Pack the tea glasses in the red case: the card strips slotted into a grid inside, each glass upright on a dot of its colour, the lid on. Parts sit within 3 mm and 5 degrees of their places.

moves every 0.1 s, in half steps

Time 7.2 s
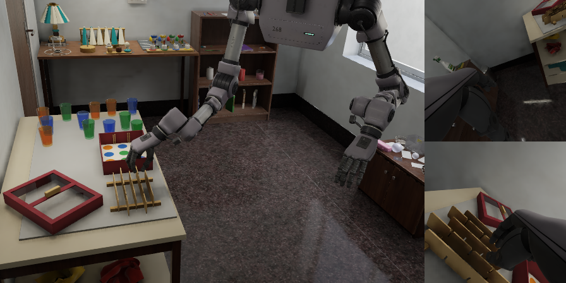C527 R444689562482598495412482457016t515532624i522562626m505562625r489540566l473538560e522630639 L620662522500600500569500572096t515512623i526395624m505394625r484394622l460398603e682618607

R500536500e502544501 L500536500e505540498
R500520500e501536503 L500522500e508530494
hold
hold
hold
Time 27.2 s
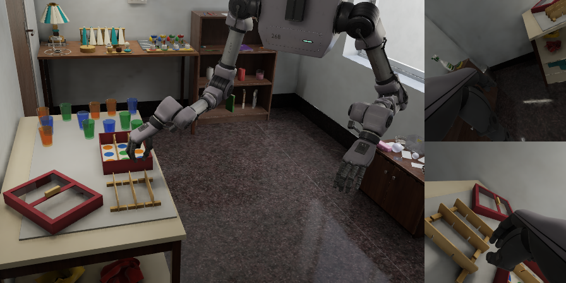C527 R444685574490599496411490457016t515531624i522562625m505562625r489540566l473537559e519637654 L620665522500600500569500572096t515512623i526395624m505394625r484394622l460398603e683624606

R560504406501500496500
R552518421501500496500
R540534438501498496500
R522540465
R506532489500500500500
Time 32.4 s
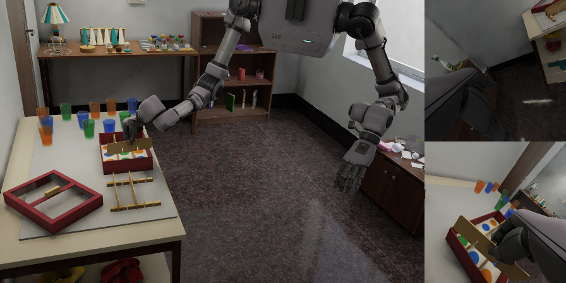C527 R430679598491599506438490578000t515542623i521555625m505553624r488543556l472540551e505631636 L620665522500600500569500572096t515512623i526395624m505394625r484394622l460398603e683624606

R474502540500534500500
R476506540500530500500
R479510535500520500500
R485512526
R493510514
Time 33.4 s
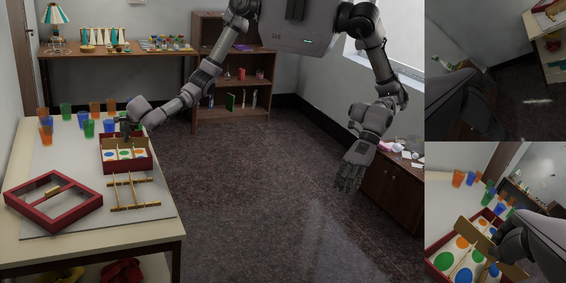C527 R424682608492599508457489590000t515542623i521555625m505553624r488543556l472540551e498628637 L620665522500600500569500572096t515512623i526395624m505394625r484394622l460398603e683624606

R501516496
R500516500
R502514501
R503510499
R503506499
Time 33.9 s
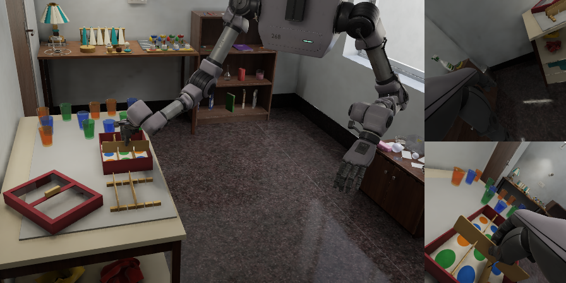C527 R424686607492599509458488590000t515542623i521555625m505553624r488543556l472540551e499628635 L620665522500600500569500572096t515512623i526395624m505394625r484394622l460398603e683624606

R502506501501500498500
R500508500501500496500
R498510499501500492500
R498510499501500492500
R497512501502500494500
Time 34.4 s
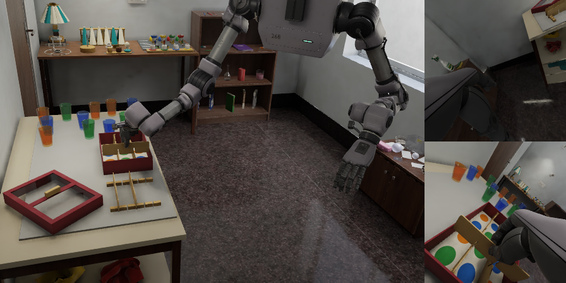C527 R424688608497599510458490590000t515542623i521555625m505553624r488543556l472540551e498627633 L620665522500600500569500572096t515512623i526395624m505394625r484394622l460398603e683624606

R500518500t504531483i498478489m500484490
R503524499501500498500
R502526501
R500526500
R500526500
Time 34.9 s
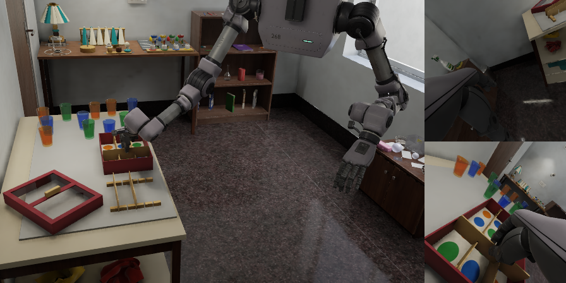C527 R424694607498599511458489590000t515542623i521555625m505553624r488543556l472540551e497626630 L620665522500600500569500572096t515512623i526395624m505394625r484394622l460398603e683624606

R500526500
R500524500
R500522500
R500514500
hold
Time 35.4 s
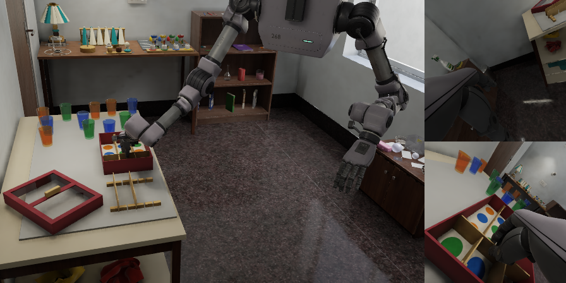C527 R424699607498599511458489590000t515542623i521555625m505553624r488543556l472540551e497624626 L620665522500600500569500572096t515512623i526395624m505394625r484394622l460398603e683624606

hold
hold
R500502500t502517493i499489495m500491495
Rt499500500i500499500m500499500
Rt500499500i500501500m500501500
hold
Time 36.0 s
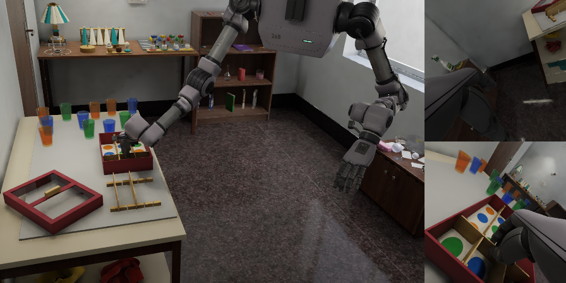C527 R424699607498599511458489590000t515540624i521556626m505554625r488543556l472540551e497624626 L620665522500600500569500572096t515512623i526395624m505394625r484394622l460398603e683624606

Rt500500499i500501499m500501499
R500498500
R500486500t500495500i500505500m500505500
R501472498t500492500i501507500m500508500r500498505l500499504
R502446494500496500500t500492501i501505500m500507501r500497506
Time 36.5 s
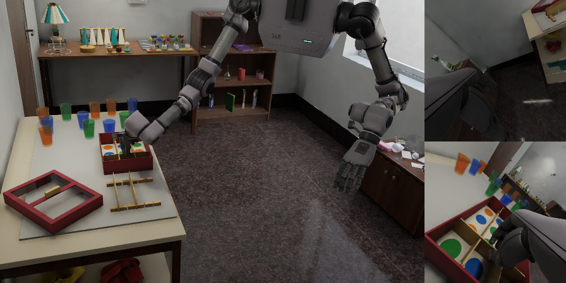C527 R424695607498599510457490590012t515534624i522562625m505561624r488542558l472540553e497625628 L620665522500600500569500572096t515512623i526395624m505394625r484394622l460398603e683624606

R503430486500488500500i500502500m500503501r500498508l500499504
R507444473500476500500t500498501l500499504
R511468462501466498500r500500504l500499504
R516490455501462498500l500499504
R516498453500460500500
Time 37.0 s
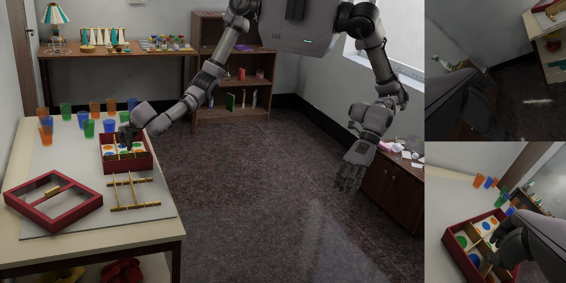C527 R427685598496599510436490576017t515531625i522563625m505562625r489540566l473538559e502629632 L620665522500600500569500572096t515512623i526395624m505394625r484394622l460398603e683624606

R514500452498460499500l500499501
R514502454498460499500
R513500456500460500500
R516500455500460500500
R516500453498462499500
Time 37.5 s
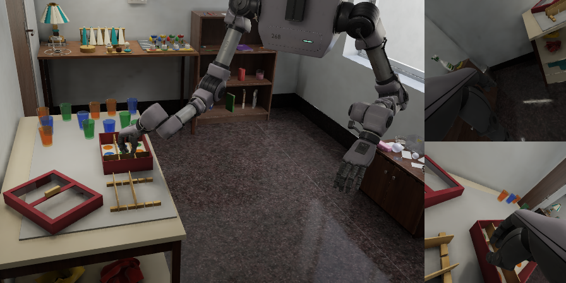C527 R430685586493599508413490548017t515531625i522563625m505562625r489540566l473537559e509632633 L620665522500600500569500572096t515512623i526395624m505394625r484394622l460398603e683624606

R514500454498462499500
R514502454498460499500
R513500456498460499500
R513500456498460499500
R514500454498460499500
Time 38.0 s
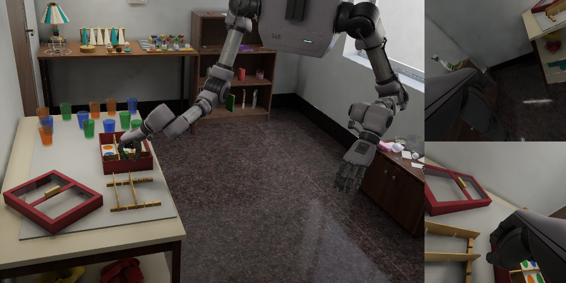C527 R434685574492600504401491514017t515531625i522563625m505562625r489540566l473537559e513633633 L620665522500600500569500572096t515512623i526395624m505394625r484394622l460398603e683624606

R514500454498460499500
R514500454498462499500
R514500454498460499500
R514500454498460499500
R513502456500462500500
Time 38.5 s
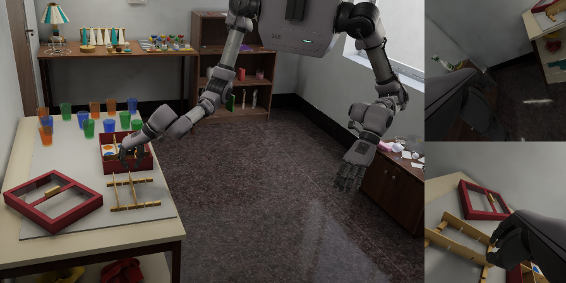C527 R437685562492600500403492479017t515531625i522563625m505562625r489540566l473537559e516633632 L620665522500600500569500572096t515512623i526395624m505394625r484394622l460398603e683624606

R514504454498462499500
R512518458498464499500
R509532467498470499500
R506538481500482500500
R503530492
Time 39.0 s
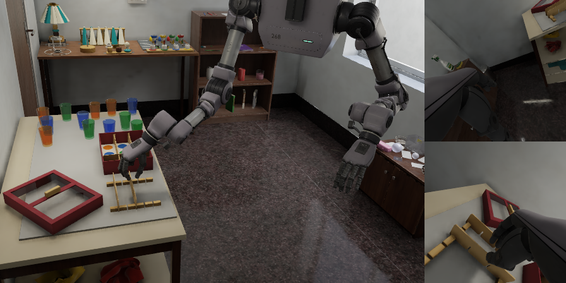C527 R440692554492600498410492456017t515531625i522563625m505562625r489540566l473537559e515633629 L620665522500600500569500572096t515512623i526395624m505394625r484394622l460398603e683624606

R500520500
R499508502498500499500
hold
hold
R499508497t500503500i500499500m500499500
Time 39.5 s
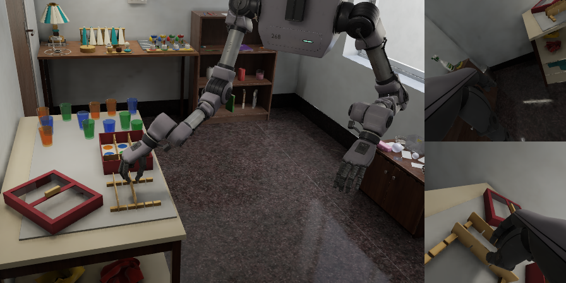C527 R440693554492600497410492456017t515531625i522563625m505562625r489540566l473537559e515632629 L620665522500600500569500572096t515512623i526395624m505394625r484394622l460398603e683624606

R499516497t500506500i500496500m500495500
R499524497
R498528499t500506500i500496500m500495500
R498524499t500505500i500496500m500495500
R500518500t500505500i500496500m500495500
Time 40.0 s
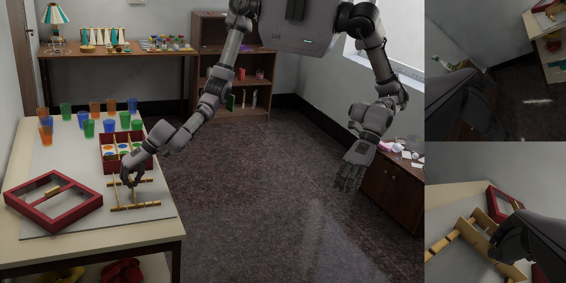C527 R439699553492600497410492456002t515539625i521557625m505555625r489540566l473537559e514632627 L620665522500600500569500572096t515512623i526395624m505394625r484394622l460398603e683624606

R500510500t500505500i500496500m500495500
Rt500502499i500498500m500499500
Rt502516493i500494497m500494496r500500499l500500499
Rt504530485i499487494m500488492r500500497l500500498
Rt506539478i499482491m500482489l500500497
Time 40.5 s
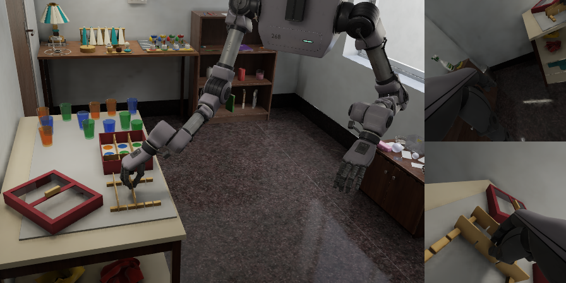C527 R440700553492600497410492456000t515542624i521556625m505553625r489540564l473537558e514631627 L620665522500600500569500572096t515512623i526395624m505394625r484394622l460398603e683624606

Rt506536479r500500497
Rt506535480r500500497l500500498
Ri498481491l500500498
Rr500500497l500500498
hold
R500490500r500501497l500501498
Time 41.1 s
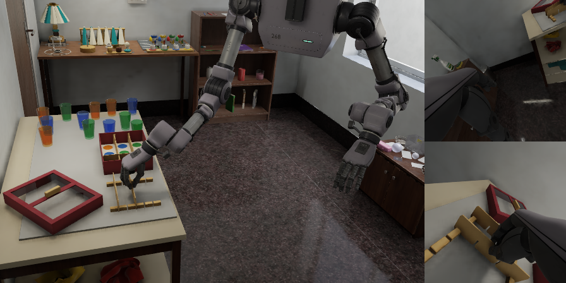C527 R440700553492600497410492456000t515543624i521556625m505553625r489540559l473537554e514631627 L620665522500600500569500572096t515512623i526395624m505394625r484394622l460398603e683624606

R500474500
R500446500
R497424503500502500500r500501499l500501498
R494414513500510500500
R490422528500518500500
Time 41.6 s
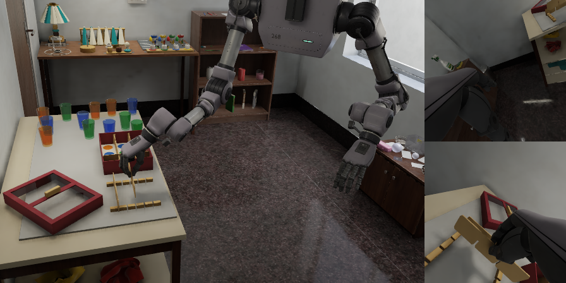C527 R439686555492600497409492459000t515543624i521556625m505553625r488542557l473539552e515633630 L620665522500600500569500572096t515512623i526395624m505394625r484394622l460398603e683624606

R490450543500528500500m500482489r500501499l500501499
R487476550500536500500
R486496554500538500500
R483498556499538502500
R482500557499538502500
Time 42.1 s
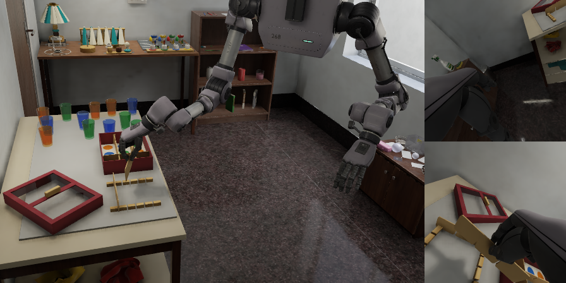C527 R436679567491600499401491487000t515543624i521556625m505553625r488543556l472540551e515634636 L620665522500600500569500572096t515512623i526395624m505394625r484394622l460398603e683624606

R483500556500538500500
R484500554500538500500
R483500556499538502500
R486500554499538502500
R485500556500538500500
